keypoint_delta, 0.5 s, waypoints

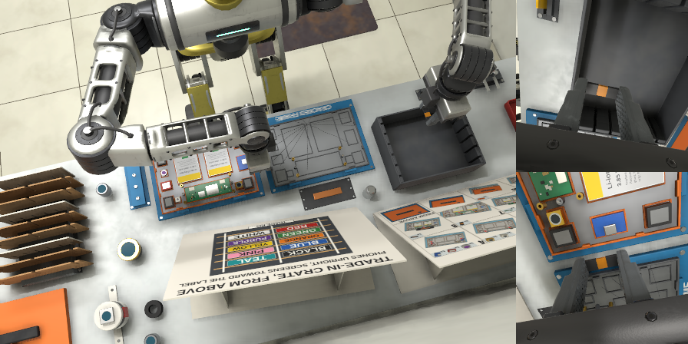R -27 945 317, 0 100 0, -24 0 97, 33. L 373 890 410, 0 100 0, 24 0 -97, 33. Base. Camera 989, -2 96 29, 100 2 0

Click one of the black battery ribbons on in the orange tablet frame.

R392502468498500506500500497 L500500500498499504500499495 B500500500
